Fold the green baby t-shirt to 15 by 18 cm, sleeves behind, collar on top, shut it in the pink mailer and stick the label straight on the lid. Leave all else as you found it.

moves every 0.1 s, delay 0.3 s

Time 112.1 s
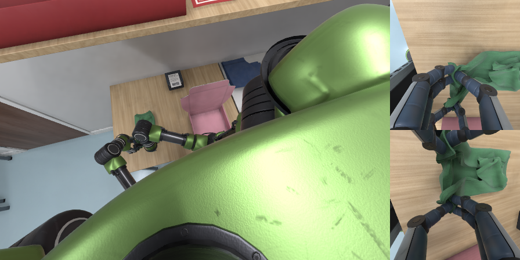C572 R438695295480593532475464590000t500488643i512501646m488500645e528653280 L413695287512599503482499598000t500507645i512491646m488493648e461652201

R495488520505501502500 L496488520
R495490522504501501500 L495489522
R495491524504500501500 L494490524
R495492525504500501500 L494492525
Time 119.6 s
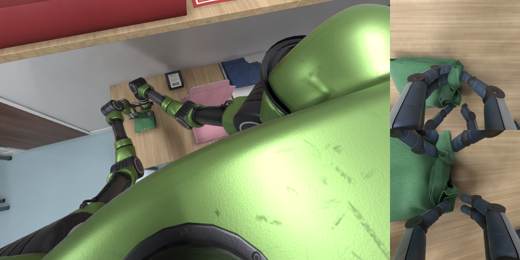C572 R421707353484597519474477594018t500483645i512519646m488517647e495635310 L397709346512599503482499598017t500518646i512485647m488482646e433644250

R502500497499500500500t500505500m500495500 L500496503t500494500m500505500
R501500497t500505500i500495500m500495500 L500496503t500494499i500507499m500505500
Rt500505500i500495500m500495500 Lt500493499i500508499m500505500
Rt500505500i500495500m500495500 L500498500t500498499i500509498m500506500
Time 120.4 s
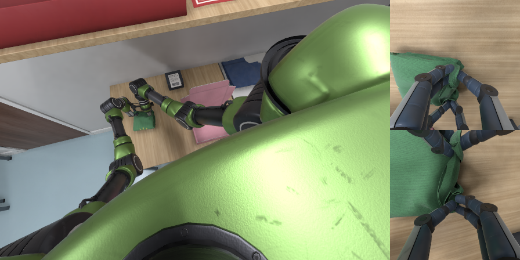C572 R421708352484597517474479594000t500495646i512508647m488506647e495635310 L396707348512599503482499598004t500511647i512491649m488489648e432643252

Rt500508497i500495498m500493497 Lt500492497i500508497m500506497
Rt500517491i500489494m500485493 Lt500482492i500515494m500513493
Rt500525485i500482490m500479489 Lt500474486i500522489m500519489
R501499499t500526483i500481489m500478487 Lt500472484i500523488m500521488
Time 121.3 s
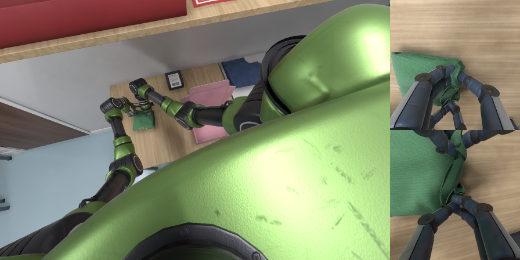C572 R421708352484597517474479594000t500501644i512503646m488501647e495635310 L396707348512599503482499598001t500511646i512492648m488494647e432643252

R501497499t500490499i500509499m500510499
R501496498499500501500t500473502i500524501m500526501
R501496498499500501500t500469502m500529501
R501496498t500476502i500521501
R501496498499500501500
R501497498499500501500
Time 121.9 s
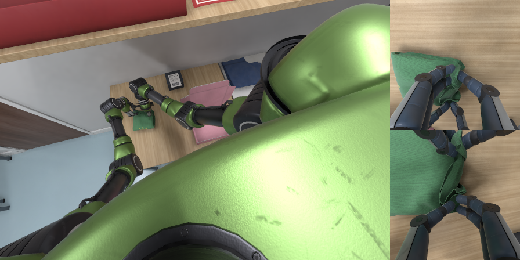C572 R421707352484597516474480594014t500485645i512516646m488515647e496635310 L396707348512599503482499598001t500511646i512492648m488494647e432643252

R501497497498500501500
hold
R501498498
R501498498498499500500
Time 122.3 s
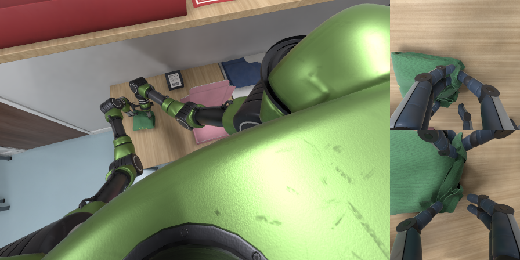C572 R421706351483597515474481595045t500468646i512531646m488531647e496635309 L396707348512599503482499598001t500511646i512492648m488494647e432643252

R501499497497499500500
R501499497497500500500
R501499497496500499500
R501499497496500499500
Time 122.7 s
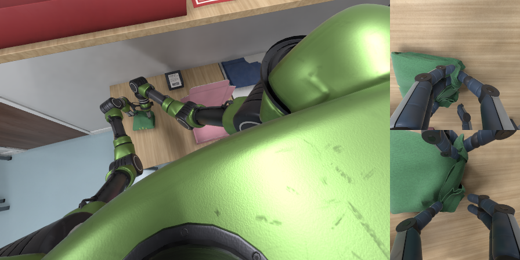C572 R421705350483598513474483595047t500468646i512531646m488531647e496635310 L396707348512599503482499598001t500511646i512492648m488494647e432643252

R501499497495500499500
R501500498496500499500
R501500498496500499500
R501500498496500499500
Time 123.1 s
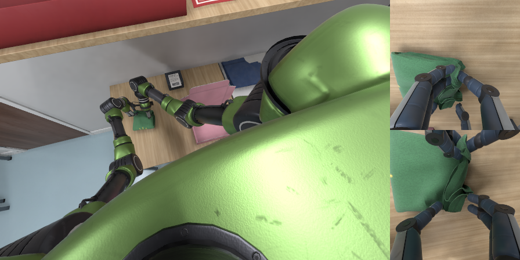C572 R421705350483598509473487596047t500468646i512531646m488531647e495634311 L396707348512599503482499598001t500511646i512492648m488494647e432643252

R501501499
R501503500
R501506499
R501507499499500500500
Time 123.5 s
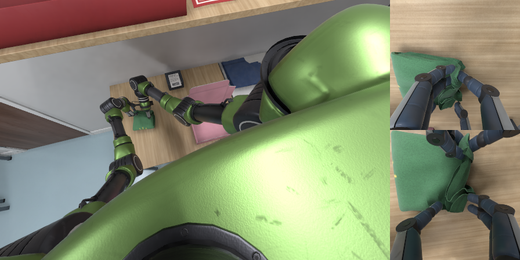C572 R422706349485599503473493596047t500468646i512531646m488531647e494632313 L396707348512599503482499598001t500511646i512492648m488494647e432643252

R501508499
R501505500
hold
R501500499
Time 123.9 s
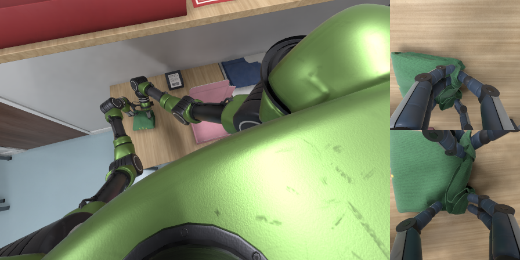C572 R421708349485599502473494596047t500468646i512531646m488531647e493631314 L396707348512599503482499598001t500511646i512492648m488494647e432643252

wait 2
R501499500t500505500i500496500m500495500
R501499502
R501499503t500505500i500496500m500495500
R502499503t500505500i500496500m500495500
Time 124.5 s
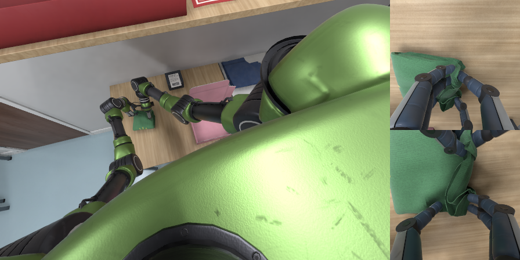C572 R422709349485599501473495596047t500468646i512531646m488531647e492630315 L396707348512599503482499598001t500511646i512492648m488494647e432643252

R502499503t500505500i500496500m500495500
R502499502t500505500i500496500m500495500
R501499502t500505500i500496500m500495500
R501499502t500505500i500496500m500495500
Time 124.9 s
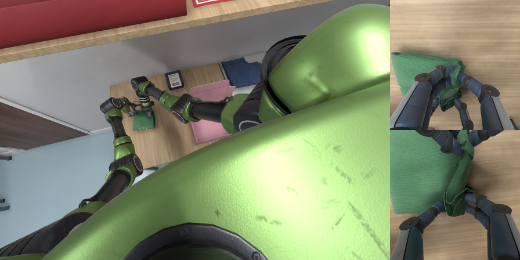C572 R422709350485599501473495596034t500474646i512526646m488525647e492630315 L396707348512599503482499598001t500511646i512492648m488494647e432643252

R501499503t500505500i500496500m500495500
R501499503501500500500t500505500i500496500m500495500
R502498502t500505500i500496501m500495500
R502498502502500501500t500506500i500496501m500494500
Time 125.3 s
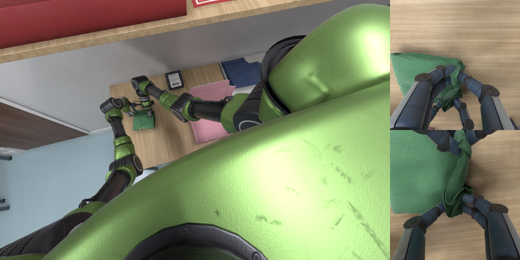C572 R422709351485599501473495596023t500480646i512522646m488519647e491629316 L396707348512599503482499598001t500511646i512492648m488494647e432643252

Rt500506500i500495500m500494500
R501498502t500506500i500494500m500494500
R501498502501500500500t500506500i500494500m500494500
R501497502t500506500i500494500m500494500
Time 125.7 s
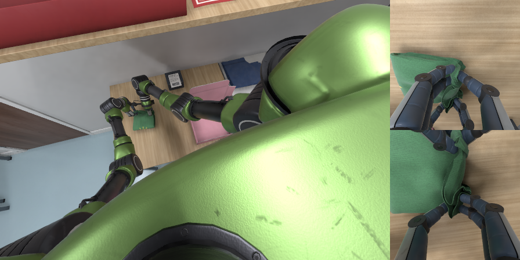C572 R422709352485599503473493596011t500487646i512517647m488513647e491629316 L396707348512599503482499598001t500511646i512492648m488494647e432643252

R501498501501500500500t500506500i500494500m500494500
Rt500506499i500494499m500493499
R501499499t500504499i500493499
Rt500503498i500492499
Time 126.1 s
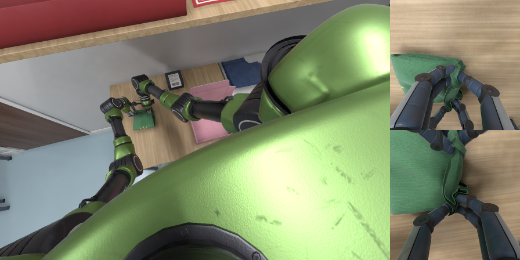C572 R422709353484599504473492596000t500493646i512511647m488507648e492629316 L396707348512599503482499598001t500511646i512492648m488494647e432643252

Rm500496498
Rt500505498i500496498m500496498
Rt500515494i500490495m500489495
Rt500523488i500483491m500482491
